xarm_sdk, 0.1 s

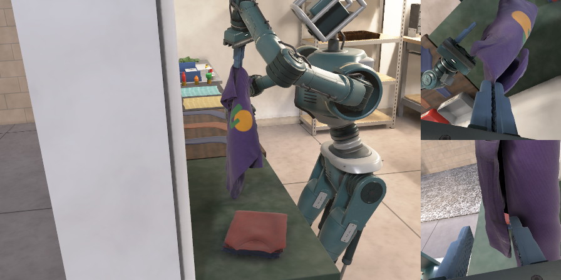R 342 -6 1052, -9 96 -26, 100 9 -1, 45. L 382 57 1299, 6 -26 -96, 78 61 -12, 2. Base. Camera 654 1480 1555, -11 -93 -34, -99 13 -5
right.set_servo_cartesian([342.0, -6.2, 1052.4, -177.3, -74.6, 92.7])
right.set_gripper_position(351)
left.set_servo_cartesian([382.4, 57.1, 1298.5, -173.0, 13.7, 129.6])
left.set_gripper_position(17)
base.move(0.0, 0.0, 0.0)

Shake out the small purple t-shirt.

right.set_servo_cartesian([339.9, 4.2, 1049.2, -177.2, -74.6, 92.6])
left.set_servo_cartesian([382.3, 57.3, 1298.7, -173.0, 13.7, 129.5])
left.set_gripper_position(3)
base.move(-0.1, 0.1, 0.0)
